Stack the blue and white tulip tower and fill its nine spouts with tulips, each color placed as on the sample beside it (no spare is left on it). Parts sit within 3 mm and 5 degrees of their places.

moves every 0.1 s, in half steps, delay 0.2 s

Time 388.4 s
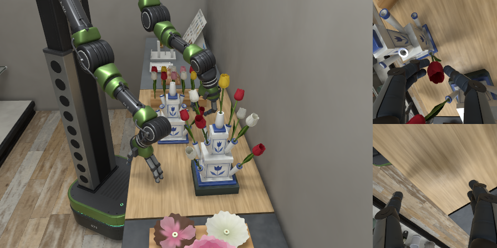C535 R463701452500600502585501448126t500425646i512574647m488574647e422603493 L519669512476593527584534458034t500528646i512480647m488474647e468591573

hold
L500496503
L504484499
L512468493
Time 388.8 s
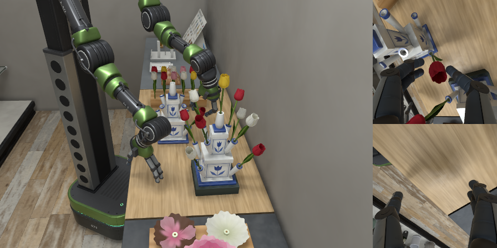C535 R463701452500600502585501448126t500425646i512574647m488574647e422603493 L519669512476593527584534458043t500531646i512471647m488471647e468591573

L520448487
L526436488500498500500
L531442514502486499500
L535456549502474499500
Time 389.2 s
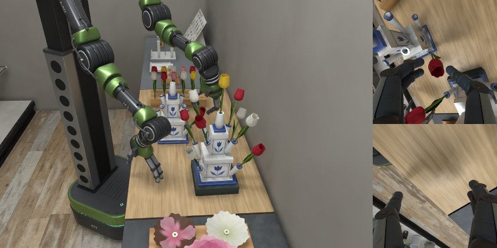C535 R463701452500600502585501448126t500425646i512574647m488574647e422603493 L522663510476593527584534458043t500531646i512471647m488471647e470588572

L535478584502462499500
L532494607502456499500
L527504621503452498500
L521508625503452498500
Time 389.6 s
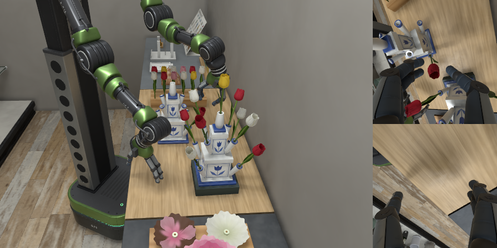C535 R463701452500600502585501448126t500425646i512574647m488574647e421603493 L528658520472593523590534473043t500531646i512471647m488471647e471592578

L519506629504452495500
L517504631504452495500
L517502633502452493500
L516500636502452493500
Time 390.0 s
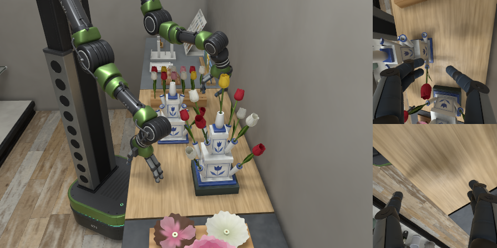C535 R463701452500600502585501448126t500425646i512574647m488574647e422603493 L531659540469594517595532499043t500531646i512471647m488471647e468600590

L514500640503452490500
L511500643503452490500
L505500645503454490500
L500500644503454490500
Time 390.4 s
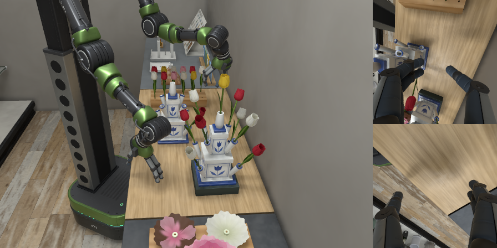C535 R463701452500600502585501448126t500425646i512574647m488574647e422603493 L534659562470595509593527525043t500531646i512471647m488471647e464607602

L493500642503454488500
L487500641503454488500
L485500638503454485500
L482498635503454485500
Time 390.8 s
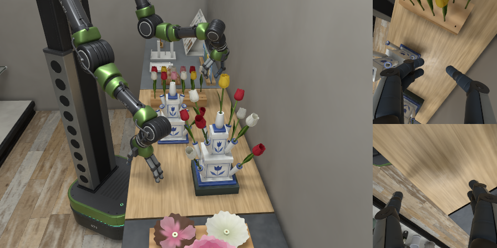C535 R463701452500600502585501448126t500425646i512574647m488574647e422603492 L534659584474597502585521549043t500531646i512471647m488471647e456611612

L480498631503454485500
L478496625502456483500
L475494622504456482500
L473494616504456482500
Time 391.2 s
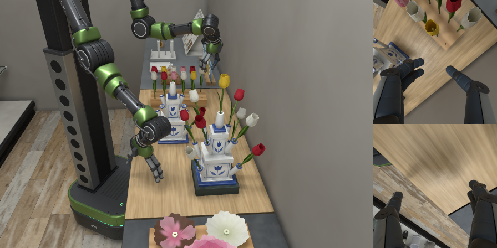C535 R463701452500600502585501448126t500425646i512574647m488574647e422603492 L532659606483598498571514569043t500531646i512471647m488471647e447614620

L471496610504458482500
L472502602504460482500
L476516584505468484500
L480526563505476486500
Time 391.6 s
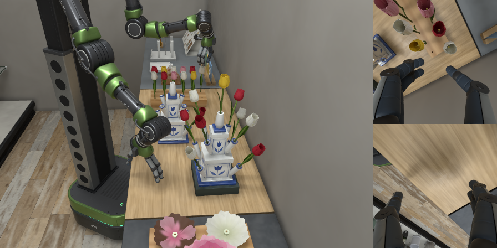C535 R463701452500600502585501448126t500425646i512574647m488574647e422603492 L528659624494600496553507584043t500531646i512471647m488471647e437615624

L488526537502486493500
hold
hold
hold
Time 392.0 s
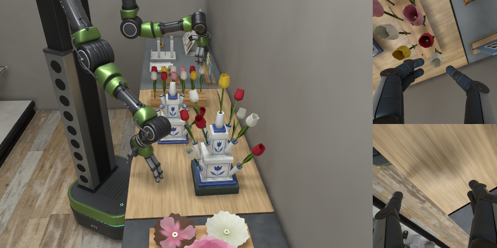C535 R463701452500600501585501448126t500425646i512574647m488574647e422603492 L526662632500600497544503590043t500531646i512471647m488471647e433615625

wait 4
L497500500
hold
hold
hold
L498514501502498499500
L498530501
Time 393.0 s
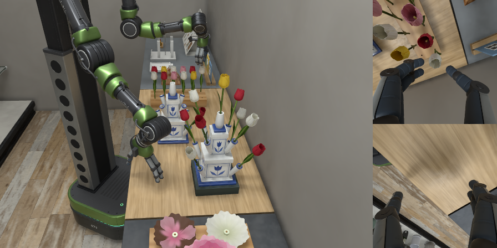C535 R463701452499600501585501448126t500425646i512574647m488574647e422603492 L526663632500600497544503590043t500531646i512471647m488471647e433615625

L498546501
L498552501499500498500
L498550501
L497546502
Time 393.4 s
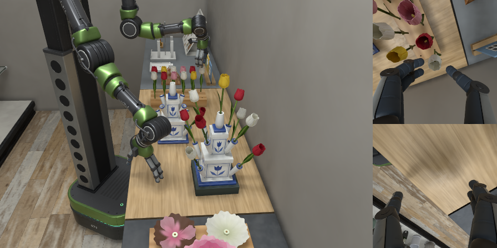C535 R463701452500600501585501448126t500425646i512574647m488574647e422603492 L526668632500600498543502590043t500531646i512471647m488471647e432615625

L497530502
hold
hold
hold
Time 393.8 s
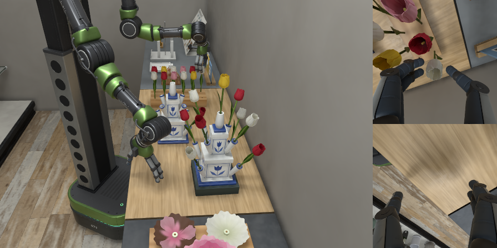C535 R463701452499600501585501448126t500425646i512574647m488574647e422603492 L526674632500600497544502590043t500531646i512471647m488471647e432615625

hold
Lt500494500i500505500m500505500
hold
Lt500494500i500505500m500505500
Lt500494500i500505500m500505500
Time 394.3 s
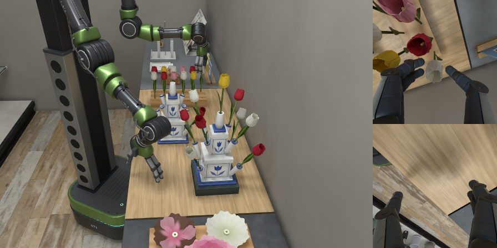C535 R463701452499600501585501448126t500425646i512574647m488574647e422603492 L526675632501600497544502590036t500527646i512474647m488474647e432615625

Lt500494500i500505500m500505500
Lt500494500i500505500m500505500
Lt500500499i500505500m500500499
Lt500501499i500505500m500500499
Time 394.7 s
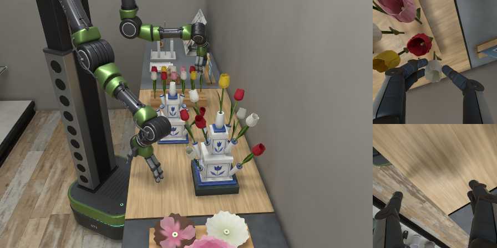C535 R463701452499600501585501448126t500425646i512574647m488574647e422603492 L526675632501600497544502590027t500522646i512479647m488477647e432615625

Lt500496499i500501500m500503499
Lt500493499m500504500
L497490500t500494499
L497474500i500501499m500504499
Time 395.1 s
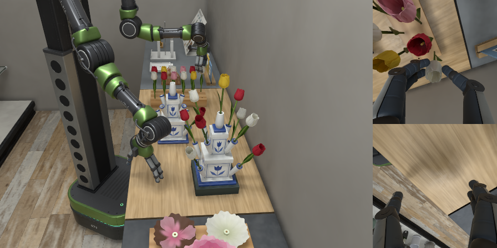C535 R463701452499600501585501448126t500425646i512574647m488574647e422603492 L526675632501600497544502590025t500521646i512481647m488477647e432615625

L498454501i500502499m500505499
L498436501
L502424496501502502500
L506420485501506502500
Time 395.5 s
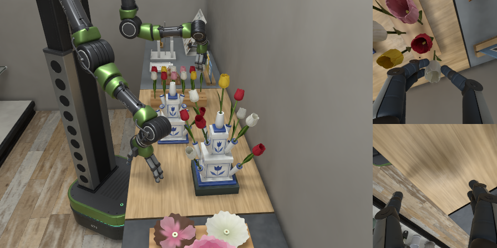C535 R463701452499600501585501448126t500425646i512574647m488574647e422603492 L526669632501600497544502590024t500520645i512481647m488477647e432615625

L515424461502516506500
L526432432502528509500
L535442408503538513500
L536454392503544513500
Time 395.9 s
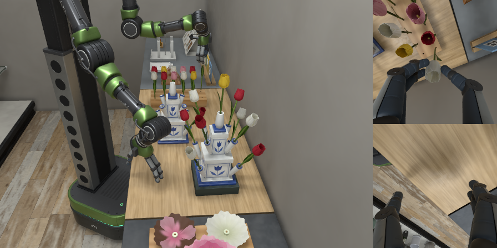C535 R463701452500600501585501448126t500425646i512574647m488574647e422603492 L528657627498600499550502587023t500520645i512481646m488478647e436615624

L534460383501546514500
L529462377501548514500
L524460373501548514500
L519460370501546514500
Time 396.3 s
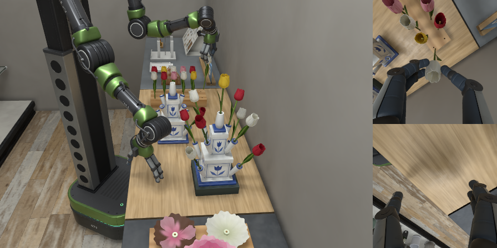C535 R463701452499600501585501448126t500425646i512574647m488574647e422603492 L534650608490600502569506572023t500520645i512481646m488478647e446614620

L512458367501546514500
L508458366501546514500
L500458366501546514500
L494460364500544513500
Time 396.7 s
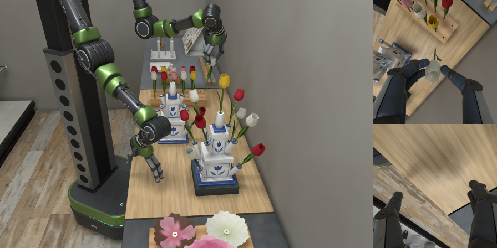C535 R463701452499600501585501448126t500425646i512574647m488574647e422603492 L536643587483598507585511551023t500520645i512481646m488478647e456611612

L485460365498544514500
L479462365498544514500
L473464367498544514500
L469466368498544514500
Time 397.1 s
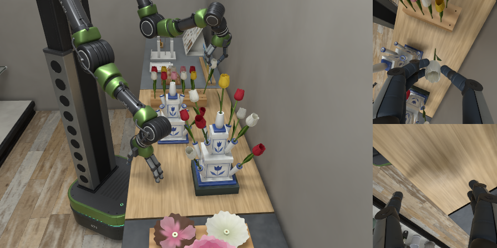C535 R463701452499600501585501448126t500425646i512574647m488574647e422603493 L535637565478597512594518529023t500520645i512481646m488478647e463607601

L466466367497546512500
L463464370497546515500
L461464371497546515500
L459462375497546515500
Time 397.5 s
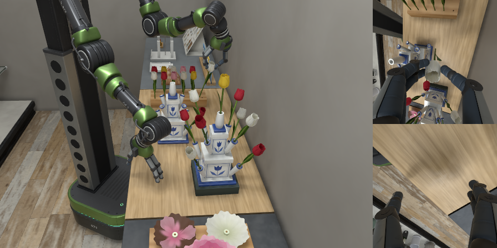C535 R463701452499600501585501448126t500425646i512574647m488574647e422603493 L530632543474595518597526504023t500520645i512481646m488478647e467601590

L459464380495544516500
L458468389495544516500
L457482407495538514500
L458500432496530511500
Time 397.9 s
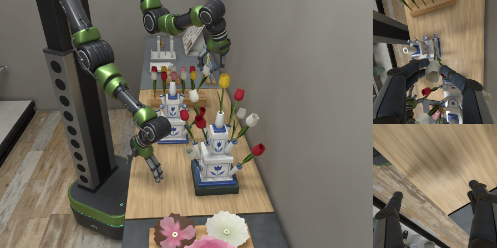C535 R463701452499600502585501448126t500425646i512574647m488574647e422603493 L523626523471593524592534480023t500520645i512481646m488478647e470593578

L466510458496520508500
L478510481
hold
hold
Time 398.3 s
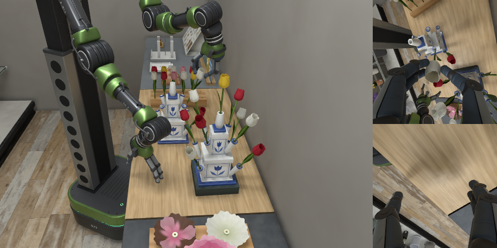C535 R463701452500600502585501448126t500425646i512574647m488574647e421603493 L518627514469591526586539467023t500520645i512481646m488478647e469590573

hold
hold
hold
hold
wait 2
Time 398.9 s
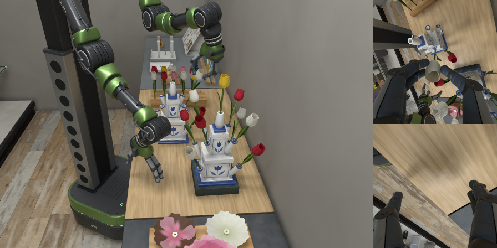C535 R463701452500600502585501448126t500425646i512574647m488574647e422603493 L517627514469591526586539466023t500520645i512481646m488478647e469590573

L499498506
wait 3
L499504506501500504500
L499508508500500507500
L499514511
L496518511
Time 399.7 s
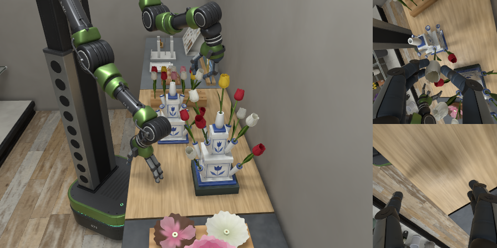C535 R463701452500600502585501448126t500425646i512574647m488574647e422603493 L517628514468591526585540466023t500520645i512481646m488478647e470590573

L493522510
L490522510
hold
L495508506
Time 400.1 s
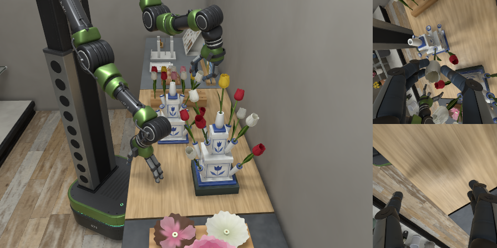C535 R463701452500600502585501448126t500425646i512574647m488574647e422603493 L517631515466590526584542466023t500520645i512481646m488478647e469591574

hold
hold
hold
L493514508500498500500
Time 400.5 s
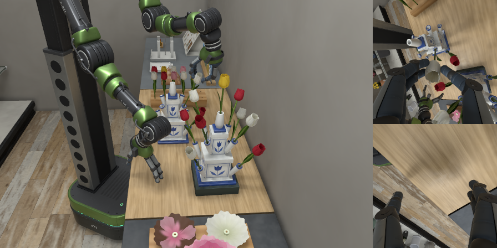C535 R463701452500600502585501448126t500425646i512574647m488574647e422603493 L516632516466590526584542466023t500520645i512481646m488478647e469592575

L489532511
L482548516
L482552519
L482548519
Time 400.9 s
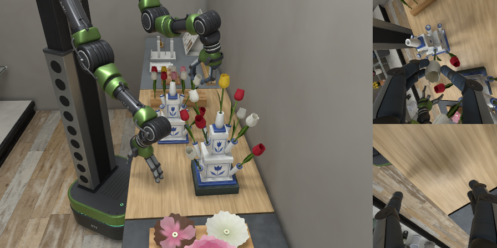C535 R463701452500600502585501448126t500425646i512574647m488574647e422603493 L515636517466590526585542467023t500520645i512481646m488478647e467593576

L487538515
L490524510498498501500
hold
hold
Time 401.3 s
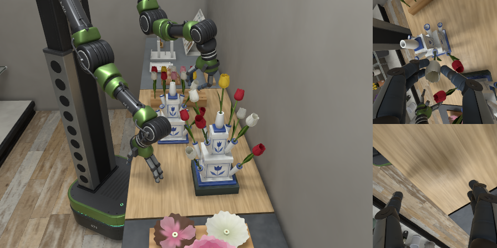C535 R463701452500600502585501448126t500425646i512574647m488574647e422603493 L513643519466590526585542467023t500520645i512481646m488478647e465596579

hold
hold
Lt500498500i500501500m500503499
Lt500499500m500501500
Lt500501500i500499500m500499500
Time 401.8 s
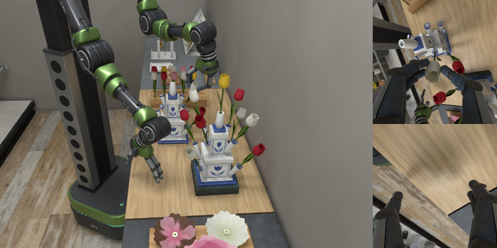C535 R463701452500600502585501448126t500425646i512574647m488574647e422603493 L513644519465590525585542468023t500520645i512481646m488478647e465596579

Lt500502500i500497500m500498500
Lt500503500i500496500m500496500
Lt500504500i500495500m500495500
Lt500509500i500492500m500494500
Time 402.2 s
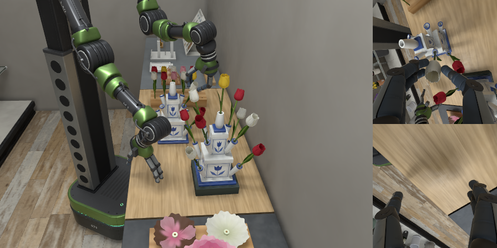C535 R463701452500600502585501448126t500425646i512574647m488574647e422603493 L513644519465590525585542468027t500522646i512479647m488476647e465596579

Li500493500
hold
hold
L500496503m500500499
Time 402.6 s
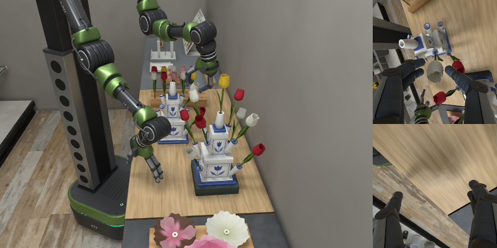C535 R463701452500600502585501448126t500425646i512574647m488574647e422603493 L513644519465590525585542468043t500530646i512471647m488470647e465596579

L504482499
L510464493
L517444489
L522432493500496500500
L528444529497486502500
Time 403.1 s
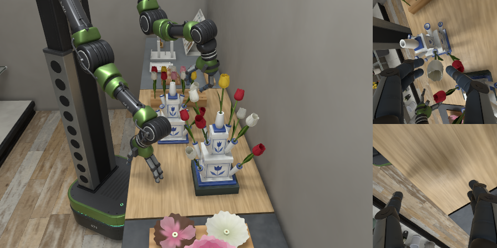C535 R463701452500600502585501448126t500425646i512574647m488574647e422603493 L513641518465590525585542468043t500531646i512471647m488470646e466595578

L529464571495472504500
L524490613492462506500
L522506637490456507500
L520512648489454506500
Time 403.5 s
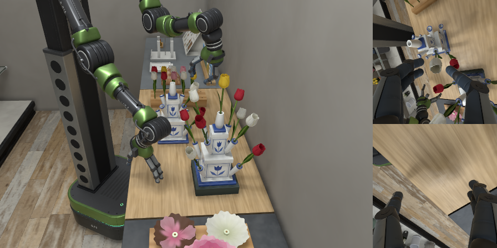C535 R463701452500600502585501448126t500425646i512574647m488574647e422603493 L518633523462590521587542475043t500531646i512471647m488470646e469596582

L522512650488454507500
L522508647488454507500
L522508647486454505500
L516510646488454501500
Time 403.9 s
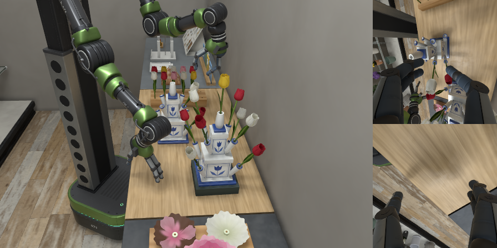C535 R463701452500600502585501448126t500425646i512574647m488574647e422603493 L522634545456590504589544494043t500531646i512471647m488470646e466604598

L505514645489454499500
L481522636494454492500
L454530621496456485500
L423538597503458478500
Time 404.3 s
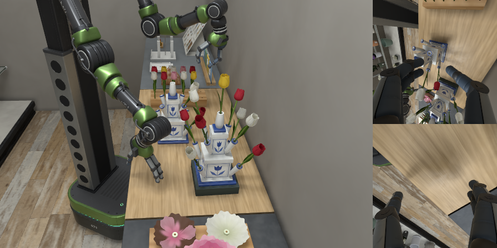C535 R463701452500600502585501448126t500425646i512574647m488574647e422603492 L524636568456589486588546514043t500531646i512471647m488470646e459610611

L398542578509462473500
L379540563517464469500
L371536559520468467500
L372530560521468469500
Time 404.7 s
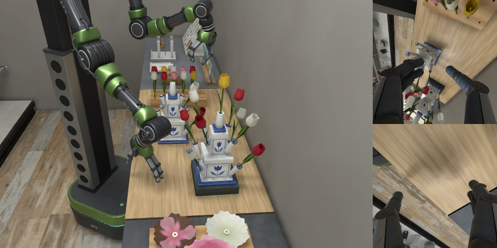C535 R463701453499600502585501448126t500425646i512574647m488574647e422603492 L513643584472593478587535536043t500531646i512471647m488470646e435615623

L380528567521468469500
L396526575519466473500
L411526578517466477500
L432520572512470483500
